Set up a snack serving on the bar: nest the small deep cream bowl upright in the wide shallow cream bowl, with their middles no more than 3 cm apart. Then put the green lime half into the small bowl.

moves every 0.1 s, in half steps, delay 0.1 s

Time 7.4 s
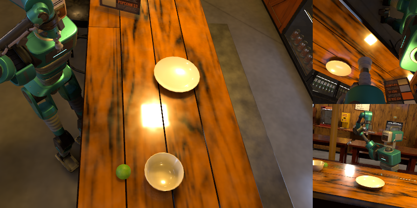C556 R439662405514599508410509543040e388658368

hold
R510504492497500499500
R523512482495502498500
R541522469492506497500
R558532456489506494500
R568536449486506493500
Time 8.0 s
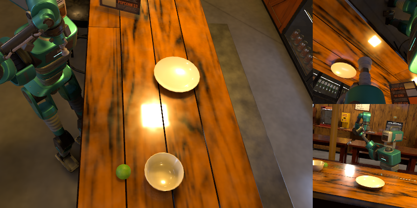C556 R444664402515599504411512545040e389659367

R575538445486508491500e525510497
R576540442486508491500e521508498
R575540440486508491500
R576540442485508489500
R577540444485508489500
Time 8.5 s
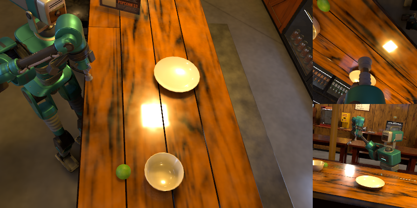C556 R467676385523597489416526549040e397663366

R576538442485508489500
R576540442486508491500
R576540442486506491500
R576540442485506489500
R577540444484508487500
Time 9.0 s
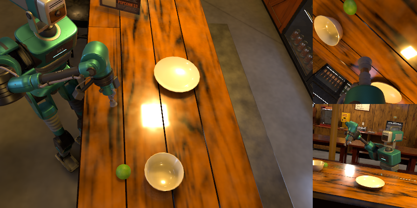C556 R488687369530592474423539550040e408667367

R577538444486508486500
R576540442487506488500
R576540442487506488500
R573538445487508488500
R567534452487506488500
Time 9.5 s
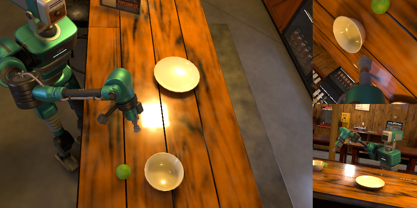C556 R508699353537584461431553549040e422675370

R554526462489504489500
R538518472493504492500
R522510485
R509504494
hold
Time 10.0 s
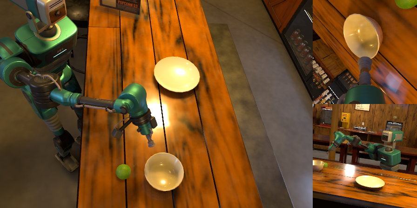C556 R519704345540579454436560548040e433682376

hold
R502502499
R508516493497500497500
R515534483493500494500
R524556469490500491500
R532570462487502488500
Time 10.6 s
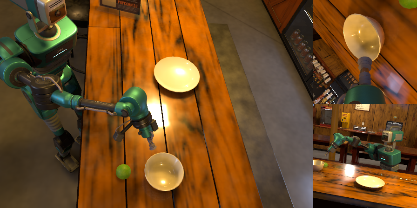C556 R521708343542577452437563546040e433684376

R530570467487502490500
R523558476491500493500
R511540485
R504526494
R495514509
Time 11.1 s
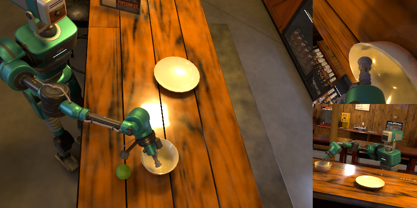C556 R527724335547569445443571541040e437694376

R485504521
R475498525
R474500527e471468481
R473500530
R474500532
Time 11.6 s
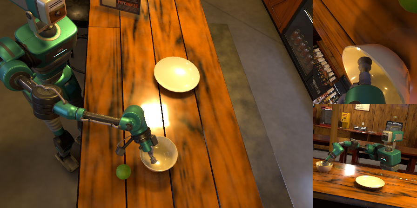C556 R523726340547569445443571540040e432690371

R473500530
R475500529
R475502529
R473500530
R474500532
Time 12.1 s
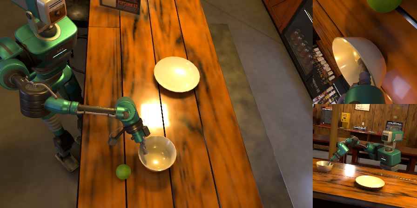C556 R516726349547569445443571540040e425684368

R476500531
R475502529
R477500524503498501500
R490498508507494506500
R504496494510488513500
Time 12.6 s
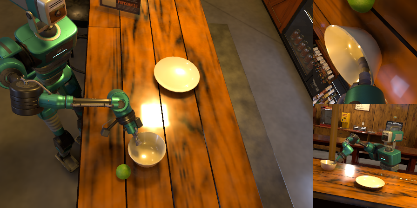C556 R509726357547569446442571540040e420679367

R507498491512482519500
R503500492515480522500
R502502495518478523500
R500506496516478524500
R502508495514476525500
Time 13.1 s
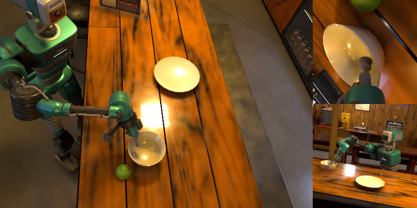C556 R510726355541583463425554538040e421684365

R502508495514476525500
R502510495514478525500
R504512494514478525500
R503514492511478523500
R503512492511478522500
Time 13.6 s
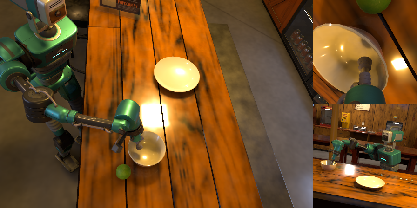C556 R510728354526595483408530525040e429690368

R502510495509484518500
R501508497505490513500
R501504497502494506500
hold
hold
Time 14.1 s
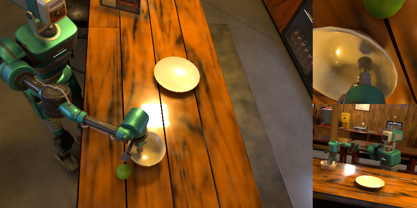C556 R511731352514599493402515514040e438695376

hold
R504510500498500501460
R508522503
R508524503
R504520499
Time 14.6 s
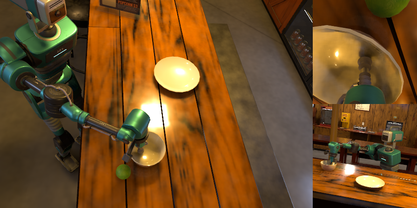C556 R512734353514599492402515514000e439697377

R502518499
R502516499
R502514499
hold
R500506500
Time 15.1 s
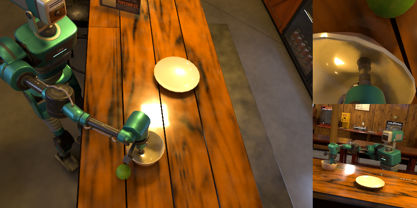C556 R512736353514599492402515514000e440699378

R500494500
R499480503
R496466506
R492454512
R489448515
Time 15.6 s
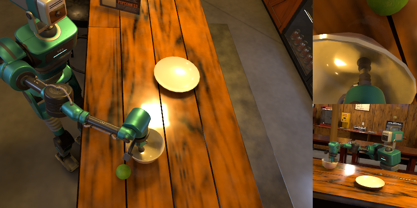C556 R512731353514599492402515514000e439696378

R490454513
R493470509
R498484505
hold
hold
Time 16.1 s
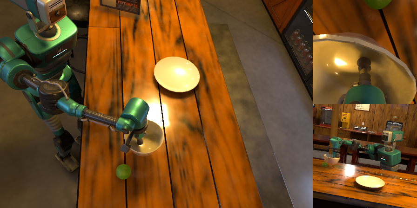C556 R510723356514599492402515514000e437691377

hold
R505496517499496498500
R512492536498492494500
R518488557496488491500
R524486577496484489500
R528486588495482487500
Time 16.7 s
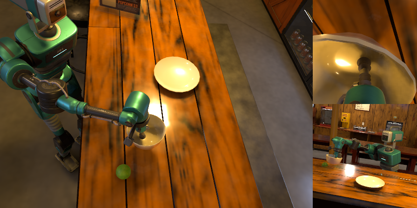C556 R512721361517598491402517510000e436689376

R530486593495482487500
R529488596497482486500
R529490596497480486500
R531492595497480486500
R531494595499480486500
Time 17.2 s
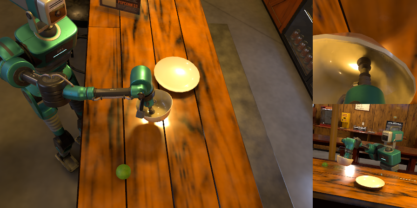C556 R520718389531595491405530490000e438685381

R529496596498480484500
R529498596498480484500e519490538
R529502596499480486500
R531504595500480485500
R530506593500480485500
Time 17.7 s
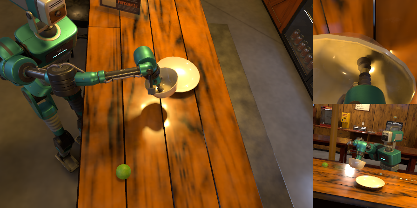C556 R529717416545589496414542472000e444684391

R530508591500480485500
R529510590501482487500
R525510580502484488500
R518508562502488488500
R512504541502492493500
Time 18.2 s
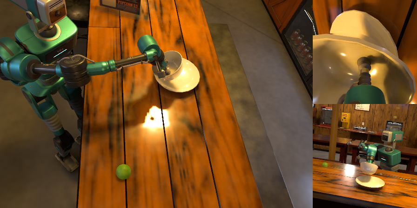C556 R537720440556583506426552458000e450688404

R505502519501494497500
hold
hold
hold
R502518499
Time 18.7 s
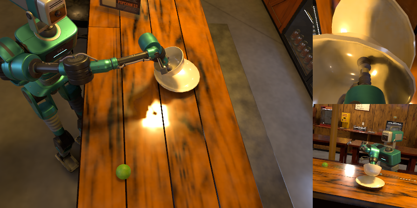C556 R539721446558581509430555455000e451689407

R504538500
R504544500500502500500
R504540499
R502532499
R500522500
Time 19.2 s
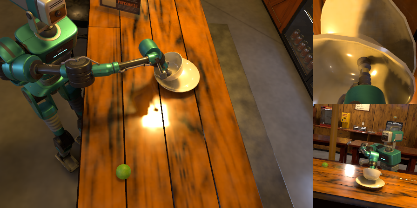C556 R540730446558581508429555456000e452693407

R500512500
R498510501499500498530
hold
hold
hold
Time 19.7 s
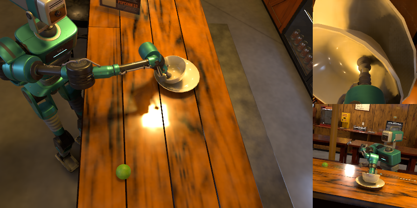C556 R540733446558581508429555456040e452695407

R502498499
R509492501500500494500
R514488503502500488500
R518484502502500484500
R518480502503500481500
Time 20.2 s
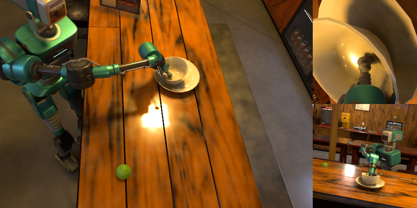C556 R541732446562578509432558456040e452694407

R504472500502500484500
R486464497501500491500
R459450495500500496500
R439438487
R434438468501504502500
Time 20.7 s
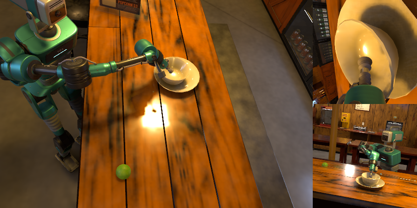C556 R539722446570571510439566457040e449688402

R436448448500510504500
R446466424500516506500
R457482407501520508500
R461490401500520511500e455478451
R464492403500522511500e451482453
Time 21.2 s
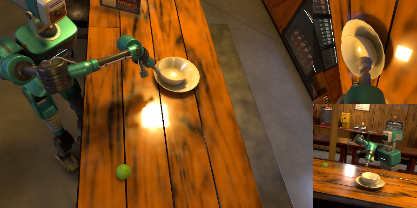C556 R525711432569572503434565463040e437676386

R464494403500522511500
R463498401502522510500
R463494401501522508500
R464502403501522508500
R464504403501520508500
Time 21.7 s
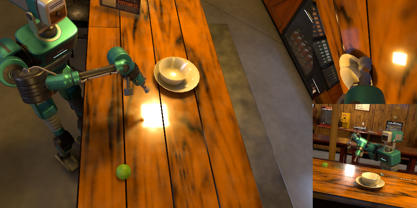C556 R513709402561579490421558480040e424674373

R463508401501522508500
R464510403502522510500e461504472
R464510404504522509500
R464512403503522507500
R463516401503520507500
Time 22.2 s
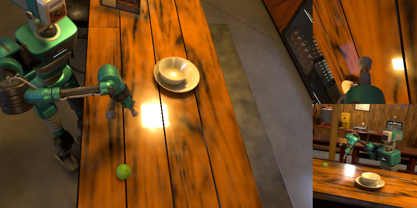C556 R503711375551583480415552498040e413675364

R464514403503522507500
R464516404503522507500
R466516408503520507500
R469514416502518506500
R477512436502514506500
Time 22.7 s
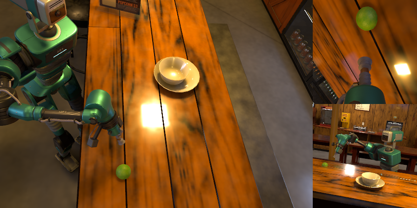C556 R493715348541587474413546517040e405681357

R486508458501510504500e495502498
R492504480e494496500
hold
hold
hold
